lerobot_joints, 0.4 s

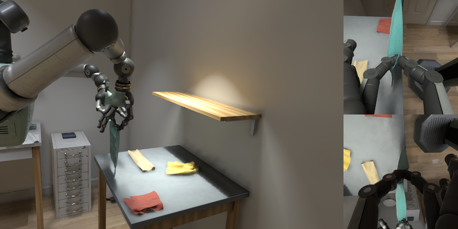R joints 131 31 -108 116 -71 34 -7, 450 -92 284, -1 10 -99, -100 -6 1, 0, tips 0 -6 145, 23 77 145, 0 7 148, -23 78 145. L joints 108 74 -101 125 -41 37 161, 438 131 282, -1 -82 -57, -100 1 0, 0, tips 0 3 143, 23 -78 145, 0 -7 149, -23 -87 141. Torso joints 702. Base. Camera 227 -1034 560, 42 88 -22, 91 -41 7
{"right_j1.pos": 130.5, "right_j2.pos": 30.5, "right_j3.pos": -108.1, "right_j4.pos": 115.6, "right_j5.pos": -71.2, "right_j6.pos": 33.7, "right_j7.pos": -6.8, "right_grip.pos": 0, "right_thumb_x.pos": 0.0, "right_thumb_y.pos": -5.6, "right_thumb_z.pos": 144.6, "right_index_x.pos": 23.0, "right_index_y.pos": 77.5, "right_index_z.pos": 145.0, "right_middle_x.pos": 0.0, "right_middle_y.pos": 7.0, "right_middle_z.pos": 147.9, "right_ring_x.pos": -23.0, "right_ring_y.pos": 77.6, "right_ring_z.pos": 145.4, "left_j1.pos": 107.8, "left_j2.pos": 73.8, "left_j3.pos": -100.9, "left_j4.pos": 124.8, "left_j5.pos": -41.0, "left_j6.pos": 37.0, "left_j7.pos": 160.9, "left_grip.pos": 0, "left_thumb_x.pos": 0.0, "left_thumb_y.pos": 3.2, "left_thumb_z.pos": 142.7, "left_index_x.pos": 23.0, "left_index_y.pos": -77.8, "left_index_z.pos": 145.0, "left_middle_x.pos": 0.0, "left_middle_y.pos": -7.4, "left_middle_z.pos": 149.4, "left_ring_x.pos": -23.0, "left_ring_y.pos": -87.5, "left_ring_z.pos": 141.1, "t1.pos": 701.9, "forward.pos": 0.0, "left.pos": 0.0, "turn_left.pos": 0.0}

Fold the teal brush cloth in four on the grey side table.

{"right_j1.pos": 130.5, "right_j2.pos": 30.7, "right_j3.pos": -108.2, "right_j4.pos": 115.7, "right_j5.pos": -71.2, "right_j6.pos": 33.7, "right_j7.pos": -6.9, "right_grip.pos": 0, "right_thumb_x.pos": 0.0, "right_thumb_y.pos": 19.4, "right_thumb_z.pos": 129.1, "right_index_x.pos": 23.0, "right_index_y.pos": 77.6, "right_index_z.pos": 145.0, "right_middle_x.pos": 0.0, "right_middle_y.pos": -33.4, "right_middle_z.pos": 119.2, "right_ring_x.pos": -23.0, "right_ring_y.pos": 77.2, "right_ring_z.pos": 145.6, "left_j1.pos": 107.6, "left_j2.pos": 73.5, "left_j3.pos": -100.9, "left_j4.pos": 124.7, "left_j5.pos": -40.7, "left_j6.pos": 36.7, "left_j7.pos": 161.0, "left_grip.pos": 0, "left_thumb_x.pos": 0.0, "left_thumb_y.pos": -18.1, "left_thumb_z.pos": 129.9, "left_index_x.pos": 23.0, "left_index_y.pos": -78.3, "left_index_z.pos": 145.2, "left_middle_x.pos": 0.0, "left_middle_y.pos": 34.9, "left_middle_z.pos": 118.1, "left_ring_x.pos": -23.0, "left_ring_y.pos": -90.0, "left_ring_z.pos": 139.7, "t1.pos": 702.0, "forward.pos": -0.1, "left.pos": 0.1, "turn_left.pos": 0.0}
